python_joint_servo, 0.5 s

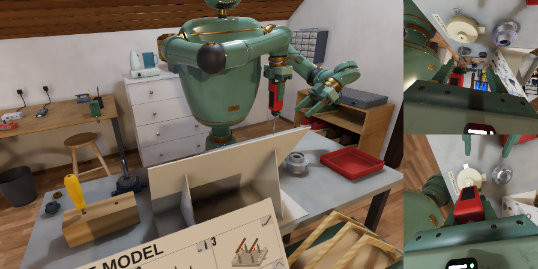R joints 91 -3 -84 101 -134 119 -27, 324 91 245, 1 1 -100, 100 0 1, 42. L joints 29 47 -23 109 135 -108 -35, 382 184 184, -17 -74 -65, 96 -27 6, 73. Torso joints 380. Base. Camera 1034 -496 516, -85 31 -43, 38 92 -6
right.servo_j([1.591, -0.057, -1.470, 1.762, -2.334, 2.075, -0.463])
right.gripper.move(0.042)
left.servo_j([0.500, 0.814, -0.399, 1.899, 2.354, -1.880, -0.612])
left.gripper.move(0.073)
torso.move(0.380)
base.move(0.000, 0.000, 0.000)

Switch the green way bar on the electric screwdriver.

right.servo_j([1.569, -0.060, -1.484, 1.787, -2.347, 2.064, -0.433])
right.gripper.move(0.032)
left.servo_j([0.735, 0.806, -0.620, 1.806, 2.308, -2.120, -0.576])
left.gripper.move(0.068)
